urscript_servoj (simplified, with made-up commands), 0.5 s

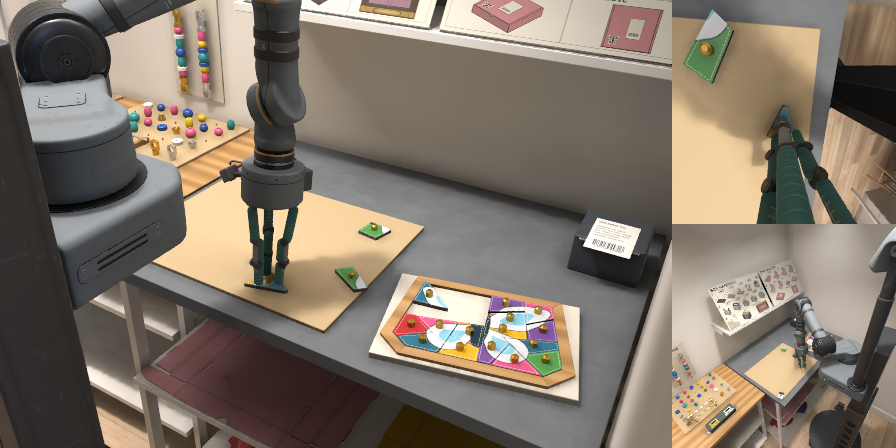R joints -51 81 59 123 -37 7 51, 373 -20 32, -13 1 -99, -72 -69 9, 24. Torso joints 862. Base. Camera -350 -589 666, 74 45 -50, 52 -85 1
servoj([-0.8955, 1.4141, 1.0218, 2.1532, -0.6521, 0.1144, 0.8934])
rq_move(208)
set_torso([0.862])
set_base([0.000, 0.000, 0.0000])

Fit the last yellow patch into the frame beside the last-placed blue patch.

servoj([-0.8894, 1.4059, 1.0211, 2.1535, -0.6486, 0.1146, 0.8923])
rq_move(255)
